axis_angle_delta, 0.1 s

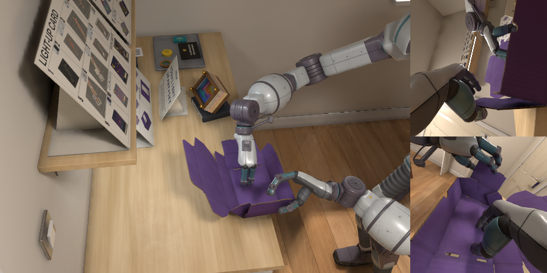R 658 -62 823, 0 0 -100, 16 99 0, 44, tips 22 26 153, 30 90 155, 6 90 154. L 602 142 931, 87 42 -24, -47 60 -65, 50, tips 22 -22 154, 30 -93 155, 5 -93 155. Base. Camera 945 945 2063, -9 -70 -71, -99 12 1

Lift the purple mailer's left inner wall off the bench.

right position: 0.0 -0.2 -1.2; rotation: 0.23 -0.49 0.84 0.2; gripper: 4.4; thumb: -0.3 0.0 0.0; index: 0.0 0.1 0.0; middle: 0.0 0.0 0.1
left position: 0.6 -2.9 0.8; rotation: 0.94 0.31 0.10 7.6; gripper: 4.8; thumb: 0.0 -0.1 0.0; index: 0.0 0.0 0.0
base: 0.0 0.0 0.0
